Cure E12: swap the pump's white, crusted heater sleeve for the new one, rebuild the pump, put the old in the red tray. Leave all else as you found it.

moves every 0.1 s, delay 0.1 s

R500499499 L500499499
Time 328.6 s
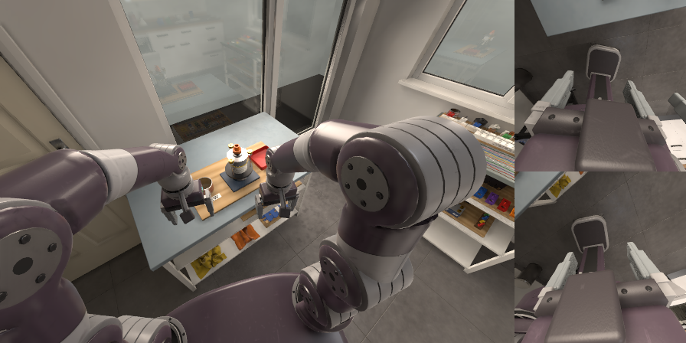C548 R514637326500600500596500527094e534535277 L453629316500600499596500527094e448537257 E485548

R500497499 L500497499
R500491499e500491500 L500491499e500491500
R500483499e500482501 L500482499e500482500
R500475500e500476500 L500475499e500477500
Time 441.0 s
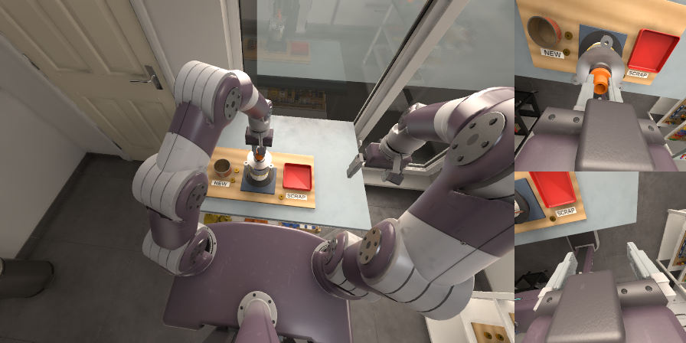C560 R585633317500600500599500489094e558534268 L501660357500600500599500488025e479554312 E507560

hold
hold
hold
L493495511
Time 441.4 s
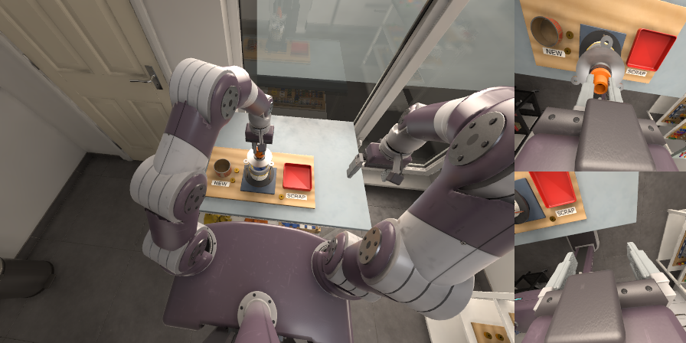C560 R585634317500600500599500489094e558534268 L501657357500600500599500488025e479552311 E507560

L486492524
L478492539
L473496549
L471504553
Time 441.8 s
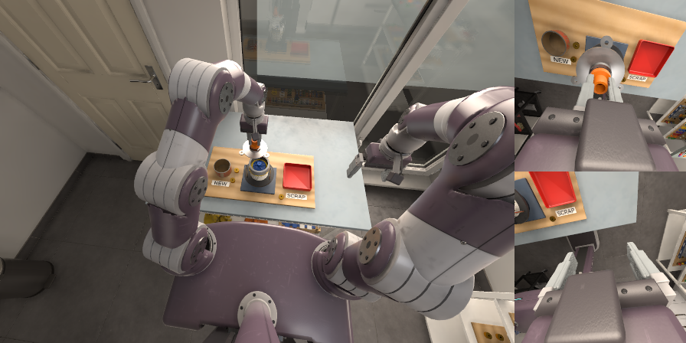C560 R585634317500600500599500489094e558534268 L495655369500600499599500488025e476555316 E507560

L472515551
L476531542
L482544532
L489554519
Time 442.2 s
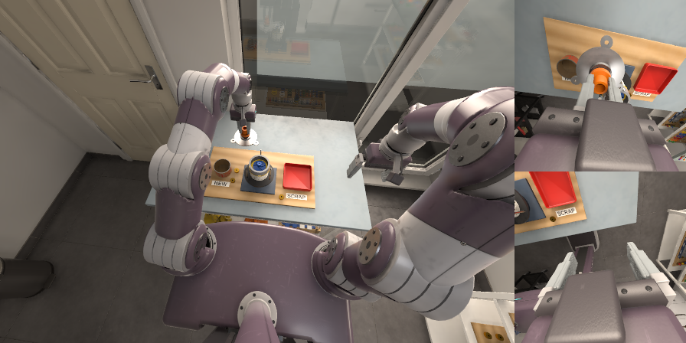C560 R585633317500600500599500489094e558534268 L485664388500600499599499488025e472568329 E507560

L494558509
L498561502
L500560500
L500553499
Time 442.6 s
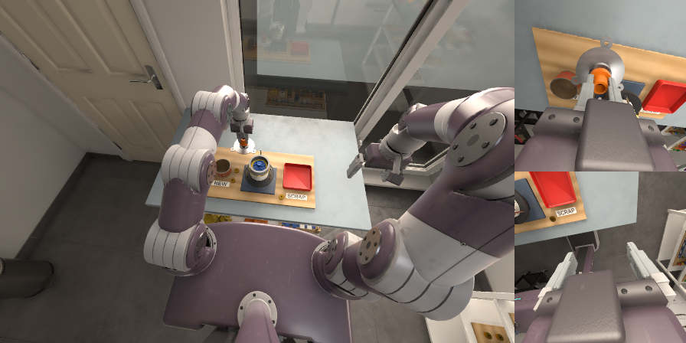C560 R585633317500600500599500489094e558534268 L483688392500600499599500488025e471586338 E507560

L500543498
L500530498
L501519498
L501508499
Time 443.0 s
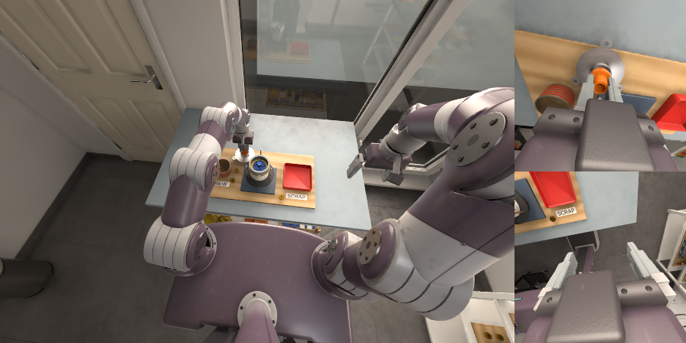C560 R585633317500600500599500489094e558534267 L483705392500600500599500488025e472601340 E507560

hold
hold
hold
L500502499500500500515
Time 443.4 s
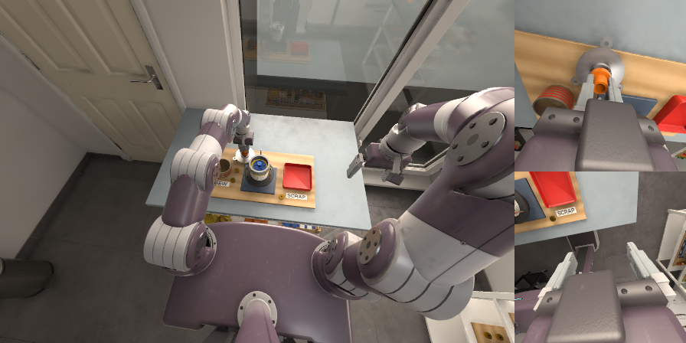C560 R585633317500600500599500489094e558534268 L483706393500600500599500488025e472603341 E507560

hold
hold
hold
hold
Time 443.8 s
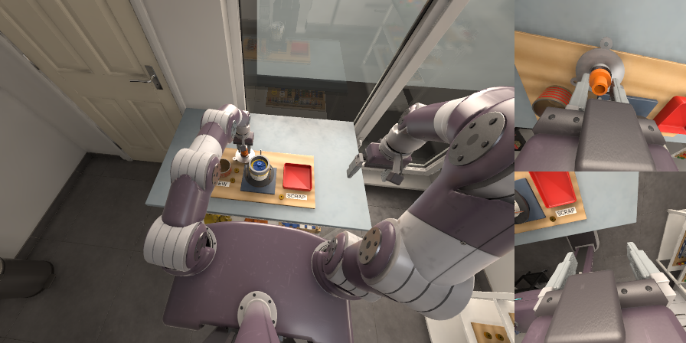C560 R585633317500600500599500489094e558534268 L483706392500600500599500488040e472604341 E507560

hold
L500491498
L500477498
L501458497501500500492
L502443494500500500500
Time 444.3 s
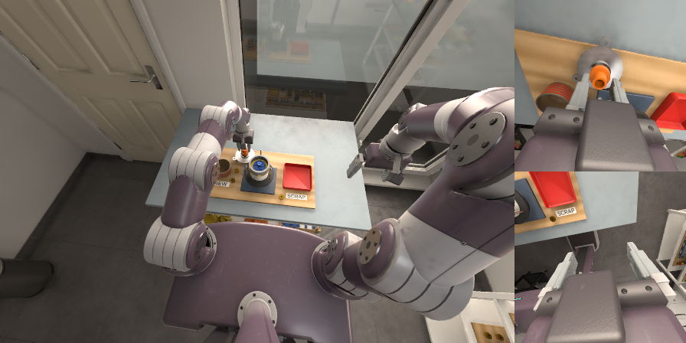C560 R585634317500600499599500489094e558534268 L483701392500600500599500488040e472600340 E507560

L505436488
L510437479
L516446467
L522459455
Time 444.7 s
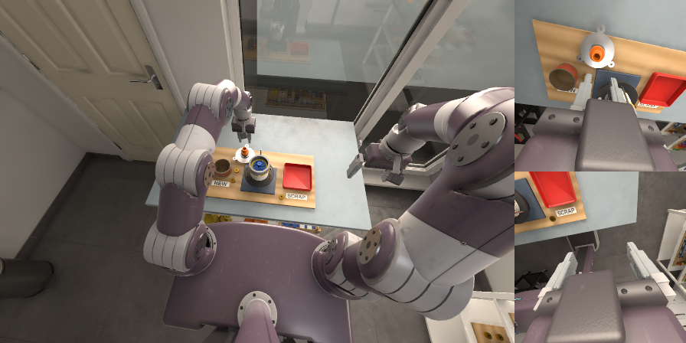C560 R585633317500600499599500489094e558534268 L486676386500600501599500488032e473578334 E507560

L527477446
L529494442
L525507448
L519513461
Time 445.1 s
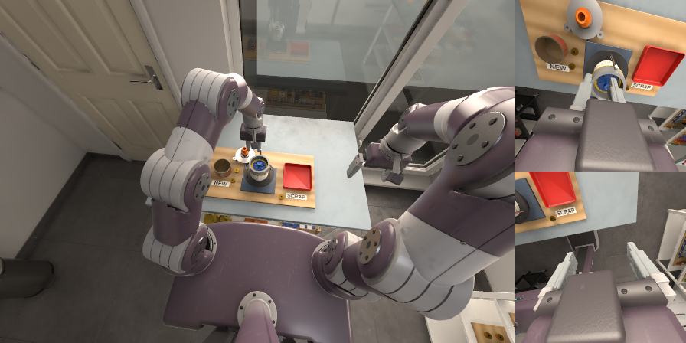C560 R585633317500600499599500489094e558534268 L497669365500600501599500488032e478562321 E507560

L511512476
L504506489
hold
hold
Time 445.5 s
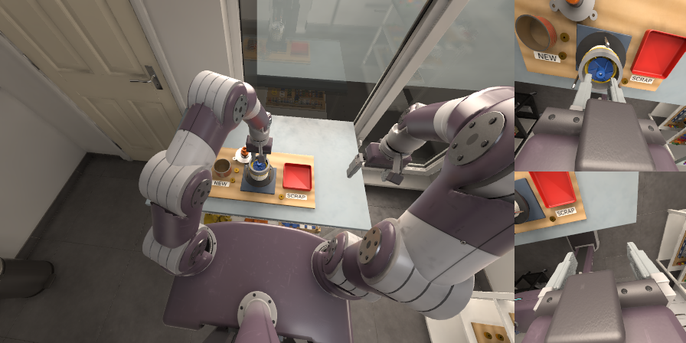C560 R585634317500600499599500489094e558534268 L501673357500600500599500488032e482561317 E507560

hold
L500510499
L500521500
L500524500
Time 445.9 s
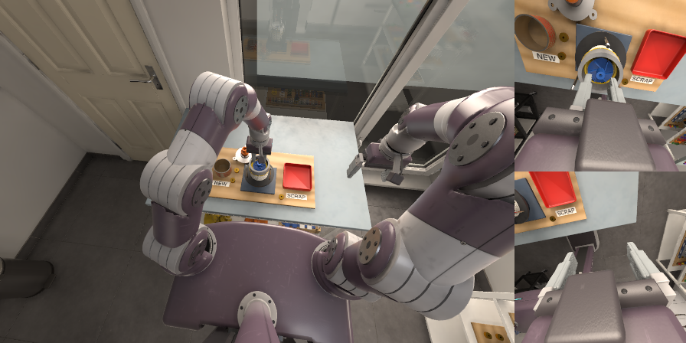C560 R585633317500600500599500489094e558534268 L501675357500600500599500488032e482562318 E507560

L500519500
L500512499
L499505498
hold
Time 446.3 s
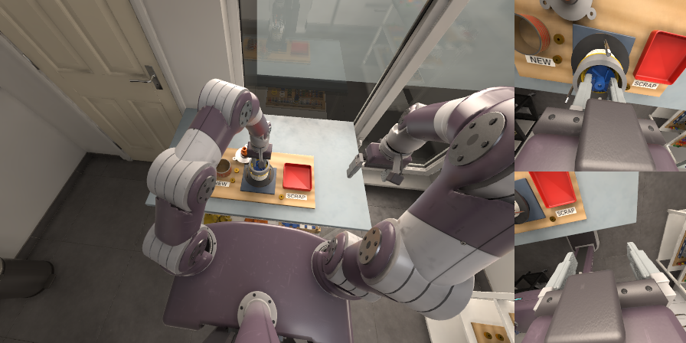C560 R585634317500600500599500489094e558534268 L502683357500600500599500488032e484568321 E507560

hold
L499499499500500499468
hold
hold
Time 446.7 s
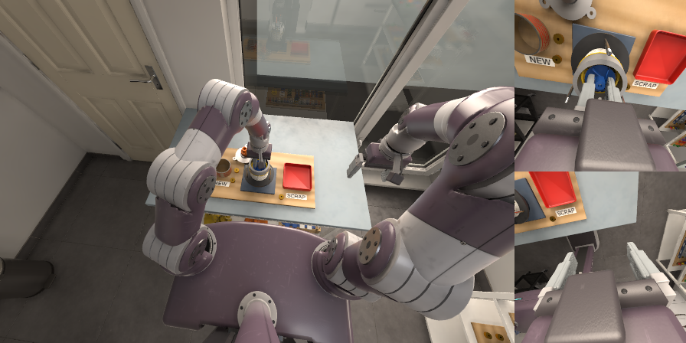C560 R585634317500600500599500489094e558534268 L501683357500600500599500488017e484568321 E507560

hold
L499498500
L499492500
L499485499
L499477499
L500471499
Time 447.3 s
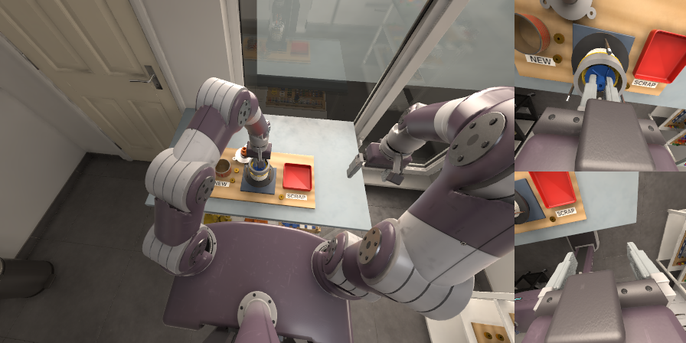C560 R584634317500600499599500489094e558534267 L501680356501600499599499488017e483567320 E507560

L499467499
L499468499
hold
L499495499
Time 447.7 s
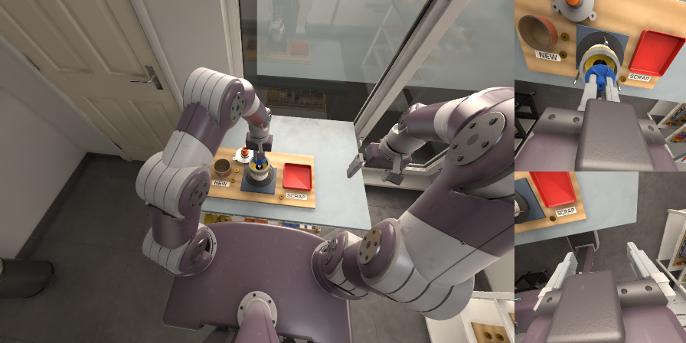C560 R585633317500600500599500489094e558534269 L501668357501600500599499488017e481559316 E507560

hold
hold
L489494494
L477490490
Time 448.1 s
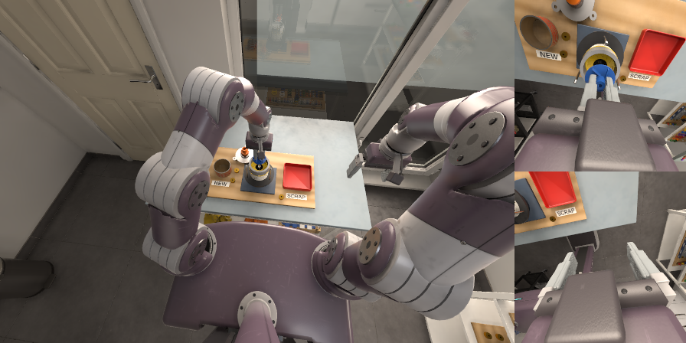C560 R585634317500600500599500489094e558534268 L501667357500600500599499488017e481558315 E507560

L461491484
L450498479500500501500
L446510477
L448522478
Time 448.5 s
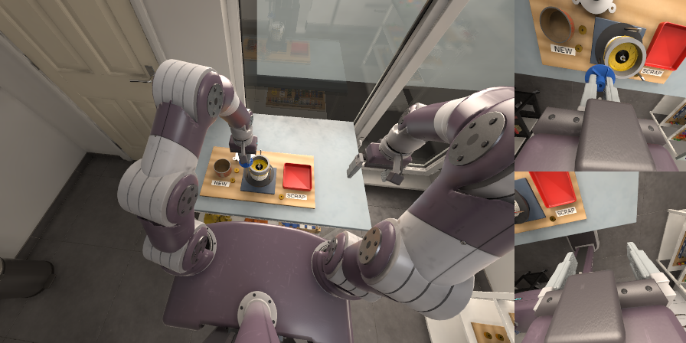C560 R585633317500600500599500489094e558534268 L485665350501600500599499488017e473552311 E507560

L454535481
Re500501500 L462545484e484523525
L471552488
L478556491
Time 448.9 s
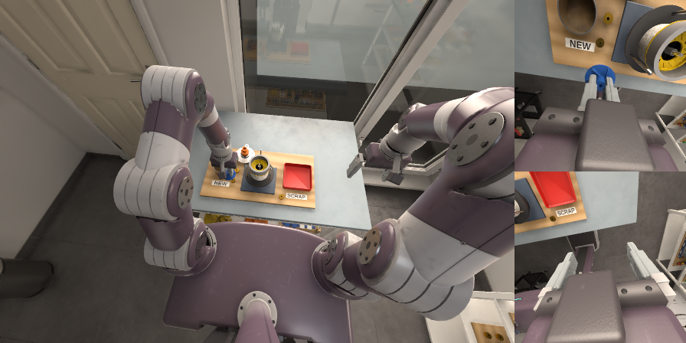C560 R585634317500600500599500489094e558535268 L468681343501600499599499488017e464557316 E507560

L484559494
L489558495
Re500501500 L494551496e499546528
L497542497e501540524
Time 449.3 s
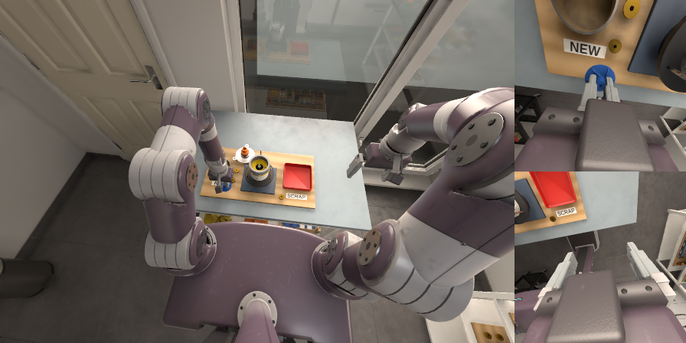C560 R585634317500600500599500489094e558535268 L462704341500600499599499488017e461576328 E507560

L500531498501500500500e501529516
L500520499
L500509499
hold
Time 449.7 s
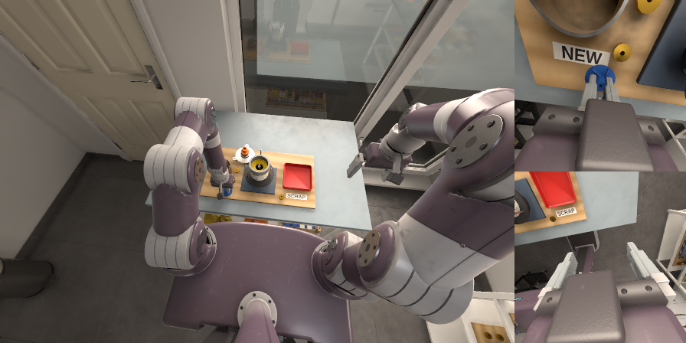C560 R585633317500600500599500489094e558535268 L462715341500600500599500488017e461588335 E507560

hold
hold
L500503499500500500515
hold
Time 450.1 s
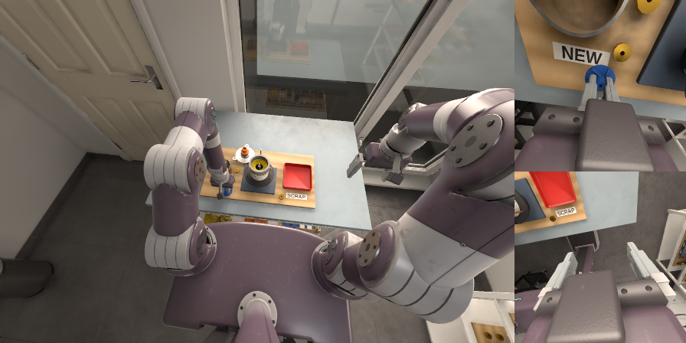C560 R585633317500600500599500489094e558535268 L462715341500600500599500488022e461588335 E507560

hold
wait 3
L499500499
L499487499
L500472500
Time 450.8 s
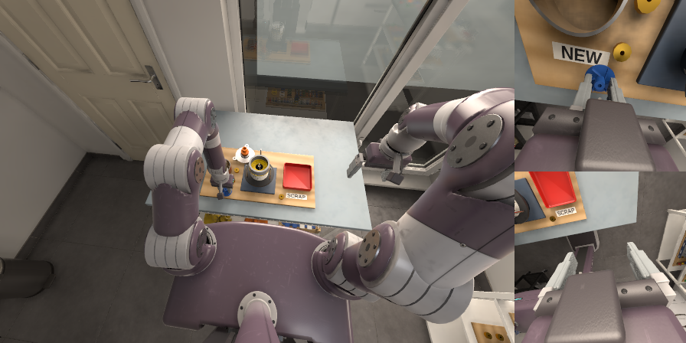C560 R585633317500600500599500489094e558535268 L462715341500600500599500488032e461588335 E507560

Re500501500 L502456501e501458494
L503449501500501500500
L508444504500504500500
L515442509499508500500
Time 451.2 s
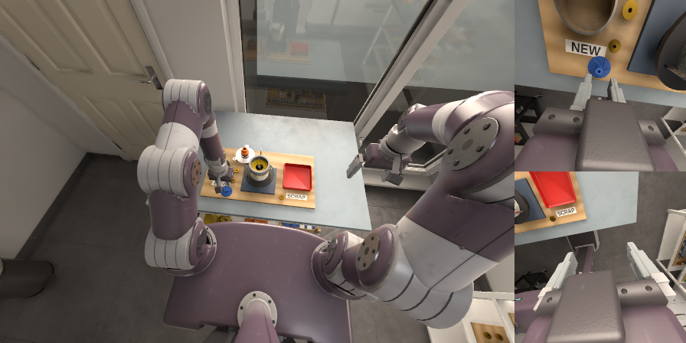C560 R585634317500600500599500489094e558536268 L462698341500600501599500487032e461574331 E507560

L524442515499512500500
L531446520499514500500
L538454525500518500500
L544462529500521500500
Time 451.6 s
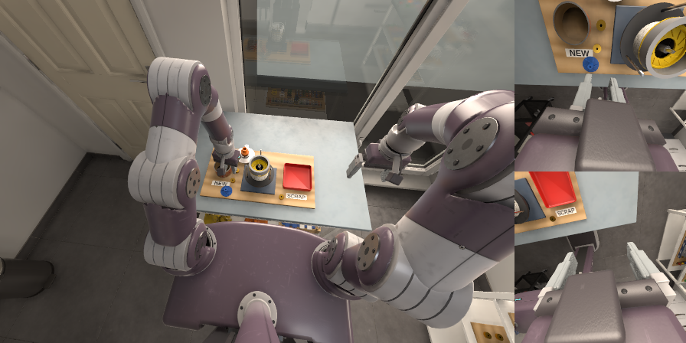C560 R585634317500600499599500489094e558536268 L473675349500600500595500470032e466556320 E507560

Re501496502 L546478531499522499500e513497495
L544496529499520499500
L533512522500515500500
L518522512500509500500
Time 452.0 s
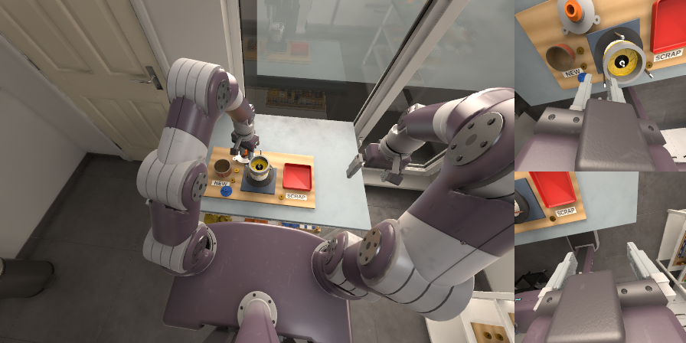C560 R585634317500600500599500489094e558535269 L490669361500600500583500444032e474556319 E507560

L506520504
hold
L500502498
hold
